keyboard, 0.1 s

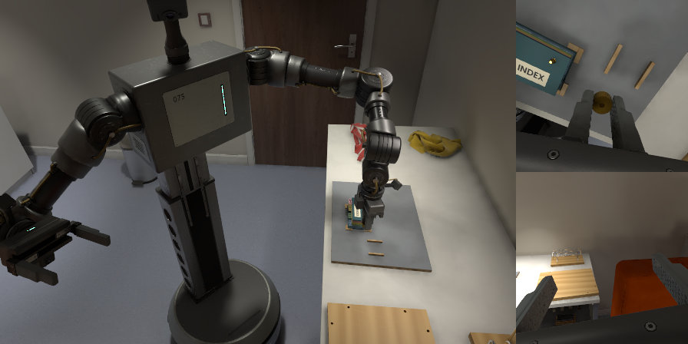R -348 474 413, 93 7 -36, -32 -27 -91, 110. L 291 831 813, 0 100 0, 7 0 -100, 21. Base. Camera 1778, -4 60 80, 100 7 0

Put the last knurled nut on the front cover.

L> d3 w9 q9 x10
